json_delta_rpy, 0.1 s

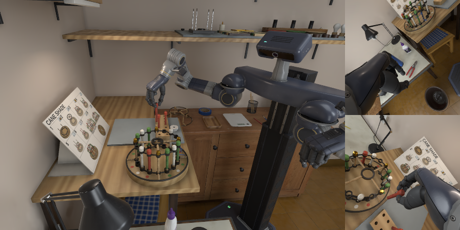R 485 -298 257, 0 0 -100, 100 0 0, 11, tips 15 32 124, 24 57 126, 6 60 125, -10 41 57, -22 41 51. L 248 299 232, 0 -1 -100, -82 57 0, 7, tips 15 -31 125, 15 -62 125, 6 -44 74, -10 -41 66, -21 -39 59. Base. Camera 892 497 639, -48 -76 -44, -85 52 3

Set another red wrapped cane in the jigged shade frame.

{"right": {"position": {"x": 17.2, "y": 12.1, "z": 3.9}, "rotation": {"roll": 0.0, "pitch": -0.1, "yaw": 0.3}, "grip": 0.00, "thumb": {"thumb_x": 0.9, "thumb_y": 1.3, "thumb_z": -0.6}}}
